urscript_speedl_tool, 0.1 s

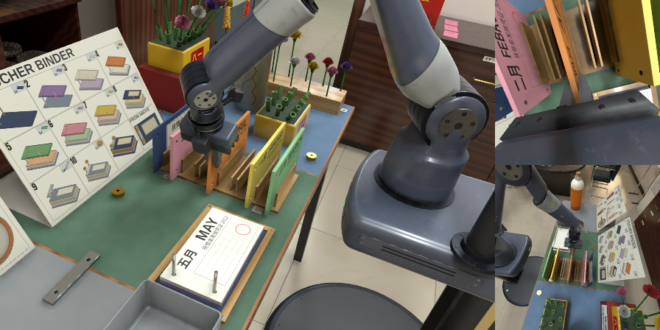R -14 532 757, 14 94 32, 92 0 -40, 8. Base. Camera 621, 7 58 81, 99 -11 0

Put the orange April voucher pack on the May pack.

speedl(in_tool([0.032, 0.003, -0.079, 0.00, 0.00, 0.00]), a=5)
rq_move(254)
set_base([0.000, 0.000, 0.00])
